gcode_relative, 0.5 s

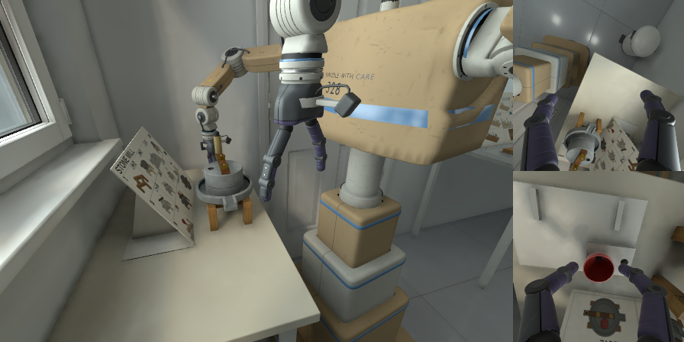R 364 -445 60, 0 0 -100, 4 100 0, 61, tips 0 -39 146, 0 39 147. L 369 160 297, 0 0 -100, 95 30 0, 126, tips 0 73 146, 0 -72 147. Base. Camera 574 448 469, -38 -83 -42, -90 43 -3

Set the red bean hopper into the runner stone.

T1 G91 G1 X-1.0 Y-0.1 Z-1.0 A0.0 B0.0 C0.0 S51.5
T1 M100 (thumb) 0.0 5.2 0.0
T1 M100 (index) 0.0 -5.3 0.0
